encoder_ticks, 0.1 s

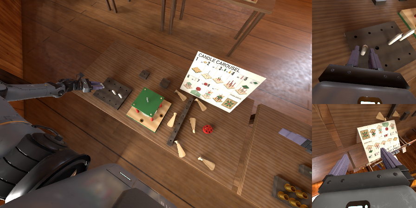R joints 65 87 -63 96 -51 20 97, 536 -464 301, 54 45 -71, -28 89 35, 94. L joints -9 90 -55 74 23 37 -104, 364 628 56, 66 -39 -64, -50 -87 1, 30. Torso joints 425. Base. Head 30 69. Camera 208 28 772, 31 18 -93, 50 -87 0
2786,3034,1328,3144,1465,2277,3146,94,1948,3068,1417,2893,2314,2473,868,30,425,0,0,2048,2390,2830

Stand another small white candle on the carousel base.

2786,3034,1328,3144,1465,2278,3146,94,1953,3062,1422,2891,2301,2471,859,30,425,0,0,2048,2390,2830
